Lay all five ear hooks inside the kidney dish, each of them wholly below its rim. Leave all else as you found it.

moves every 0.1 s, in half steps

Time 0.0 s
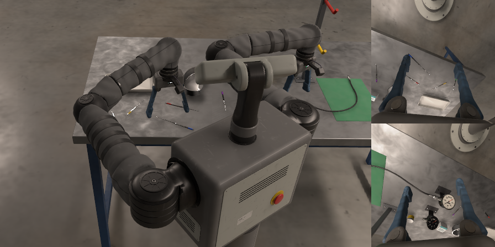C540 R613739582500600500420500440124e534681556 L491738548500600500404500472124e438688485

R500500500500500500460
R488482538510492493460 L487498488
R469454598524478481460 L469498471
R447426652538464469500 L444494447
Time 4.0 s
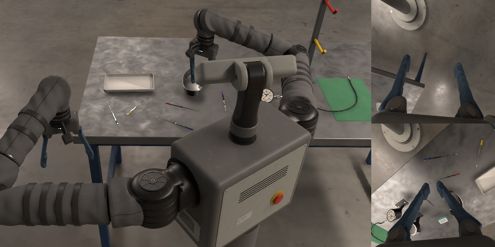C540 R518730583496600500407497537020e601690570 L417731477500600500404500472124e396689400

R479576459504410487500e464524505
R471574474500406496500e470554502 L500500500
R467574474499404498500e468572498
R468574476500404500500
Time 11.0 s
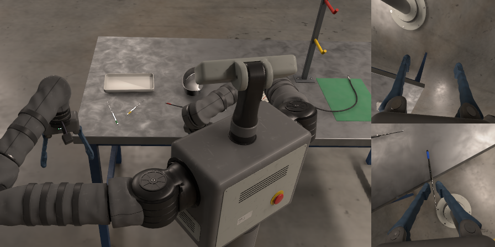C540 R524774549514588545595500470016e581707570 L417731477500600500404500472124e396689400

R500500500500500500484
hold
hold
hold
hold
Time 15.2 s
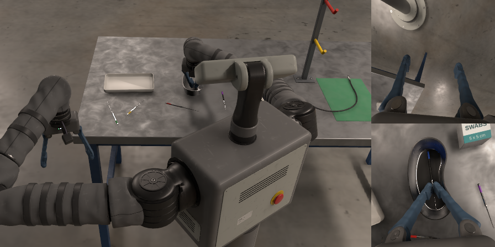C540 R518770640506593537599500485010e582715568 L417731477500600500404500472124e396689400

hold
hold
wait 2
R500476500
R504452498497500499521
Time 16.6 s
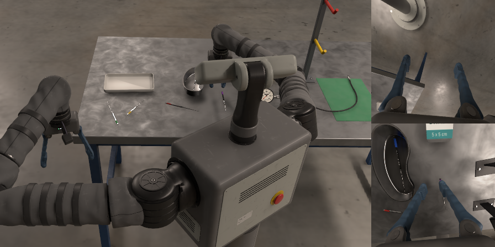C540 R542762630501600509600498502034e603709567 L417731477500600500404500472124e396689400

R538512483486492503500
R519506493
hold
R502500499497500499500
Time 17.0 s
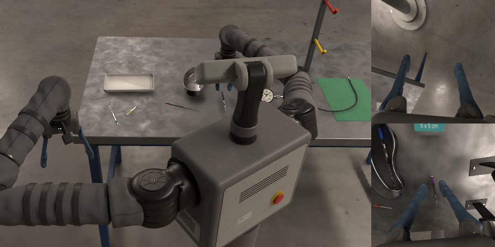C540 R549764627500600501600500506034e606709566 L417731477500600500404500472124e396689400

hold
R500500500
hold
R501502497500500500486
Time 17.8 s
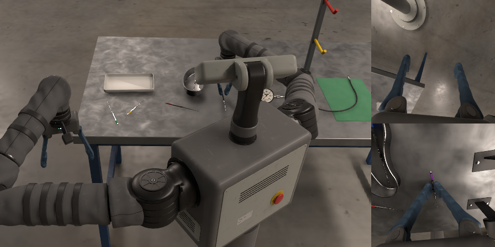C540 R549768622500600500600500506006e609711565 L417731477500600500404500472124e396689400

R501534488500500500500
R500526496500498500500
R496516497500490500500
R490508498500480500500
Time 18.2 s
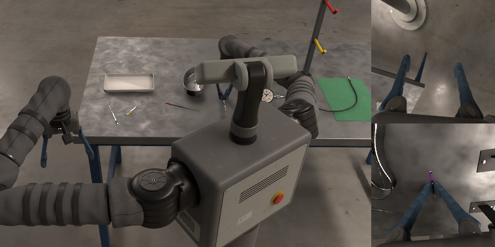C540 R549772621500600500600500510005e610713564 L417731477500600500404500472124e396689400

R485506496500462500500
R479506493500448500500
R472506489498432501500
R468506485498422501500
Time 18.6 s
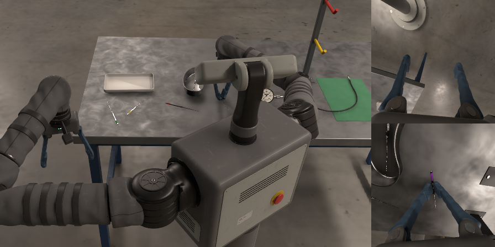C540 R546772621500600500591500541005e608714565 L417731477500600500404500472124e396689400

R470506480498414501500
R470506472500410500500
R468506458500410500500
R462506438500414500500
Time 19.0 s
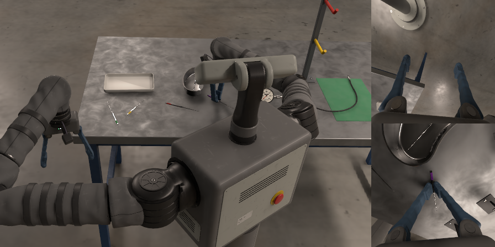C540 R540772616500600501556499583005e606717564 L417731477500600500404500472124e396689400

R458506416497436499500
R459506400497460499500
R459506387
R458506380
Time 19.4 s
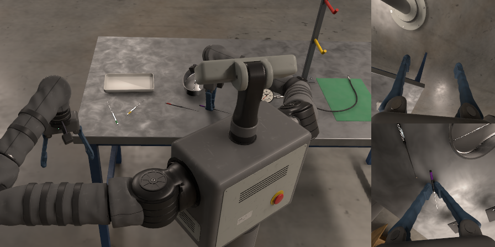C540 R533772598500600501535499594005e608718563 L417731477500600500404500472124e396689400

R458506380
R457506383496504500500
R456506390498528501500
R454506400498558501500
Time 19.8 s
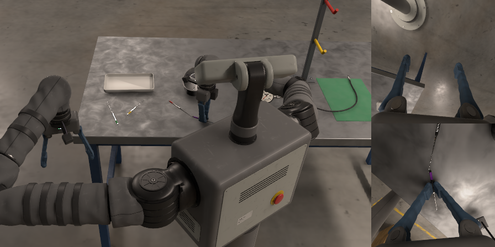C540 R525772579500600501543499590003e607718563 L417731477500600500404500472124e396689400

R445506409498578501500
R437506420497588499500
R427506431499590498500
R421506441498590501500
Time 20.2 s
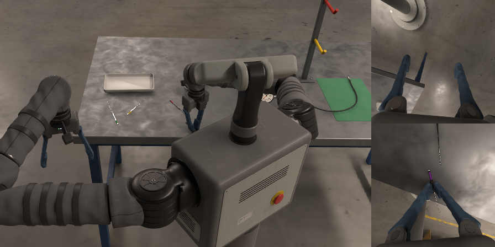C540 R516772567501600500579499561004e599716566 L417731477500600500404500472124e396689400

R420506457500582500500
R424506469499572503500e427500506
R439506481500556500500e443502502
R455502491501540502510
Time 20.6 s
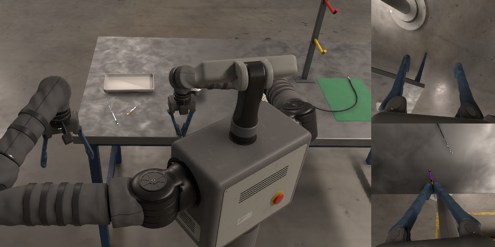C540 R504772561501600500598499520003e586715568 L417731477500600500404500472124e396689400

R473490496505522502500
R487476496512508505500
R500470482528498506500
R509478469542494508500
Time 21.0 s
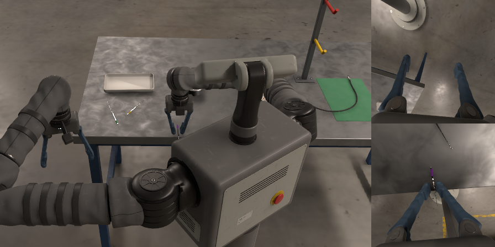C540 R500769559499600507599500511016e583713568 L417731477500600500404500472124e396689400

R511488456553492507500
R511494454553490507500
R508494462546492506500
R506496472534494505500
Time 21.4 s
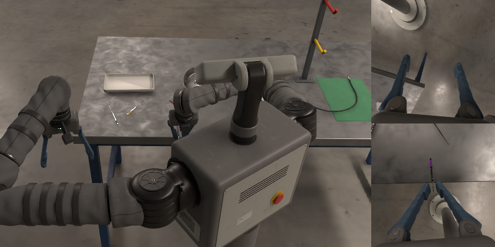C540 R502768551492591540599501517016e579710569 L417731477500600500404500472124e396689400

R504498485521496503500
hold
R501500497
hold
hold
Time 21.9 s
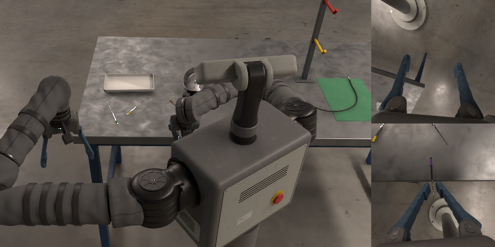C540 R503767549491588546598500518016e576709569 L417731477500600500404500472124e396689400

hold
R496512502500510500500
R495524503500518500500
R495532503500516500500e481520494
R498532501
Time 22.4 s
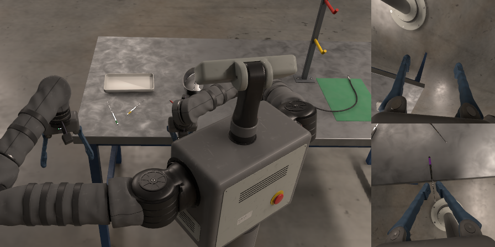C540 R502771550495588547599500511016e573710568 L417731477500600500404500472124e396689400

R500524500
hold
hold
R501500497500500500484
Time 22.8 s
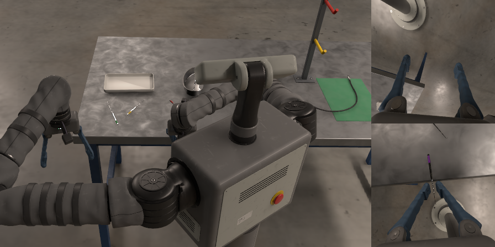C540 R502774550495588547600500510016e573713568 L417731477500600500404500472124e396689400

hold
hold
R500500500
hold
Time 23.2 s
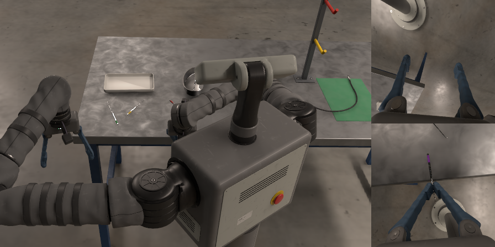C540 R502774549495588547600500510001e573713568 L417731477500600500404500472124e396689400

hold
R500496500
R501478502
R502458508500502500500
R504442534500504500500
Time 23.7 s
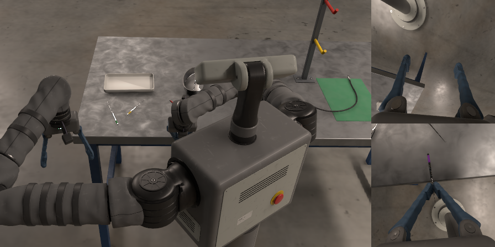C540 R502769550495588547600500509002e573710568 L417731477500600500404500472124e396689400

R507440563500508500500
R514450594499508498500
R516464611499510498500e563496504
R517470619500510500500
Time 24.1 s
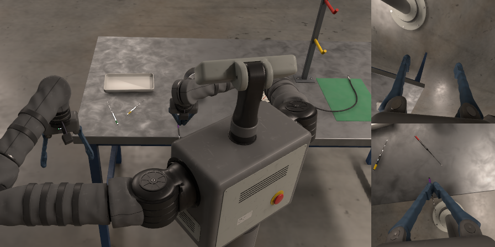C540 R504761567498589546600500504000e581705570 L417731477500600500404500472124e396689400

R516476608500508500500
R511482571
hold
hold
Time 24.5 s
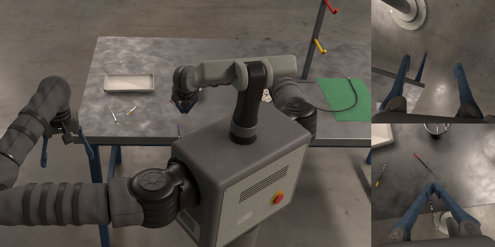C540 R506758578500589546600499501000e587705570 L417731477500600500404500472124e396689400

hold
R498508479500498500516
R494516456500496500500
R489524425500494500500
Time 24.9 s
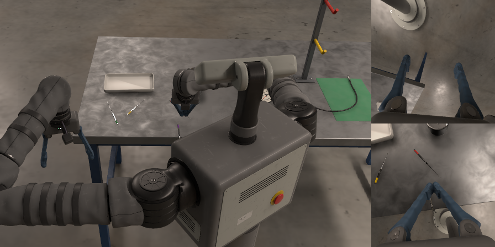C540 R506759574499589546600500503000e586705570 L417731477500600500404500472124e396689400

R486530406500492500500
R486534397500492500500
R487534399500492500500
R489528416500494500500
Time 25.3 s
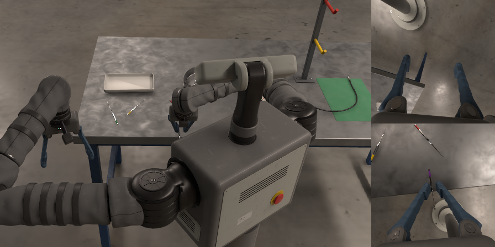C540 R503765556496588547600500508016e578707570 L417731477500600500404500472124e396689400

R491520437500494500500
R495512464
R498506483
R499502494
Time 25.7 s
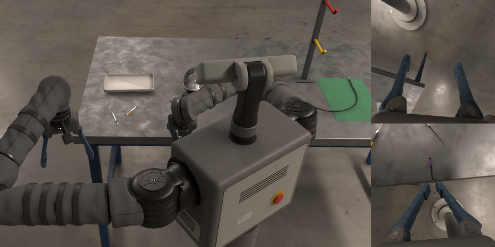C540 R502767549495588547600500510016e572707569 L417731477500600500404500472124e396689400

hold
hold
hold
R500514500500504500500
R500528500500506500500e499528494
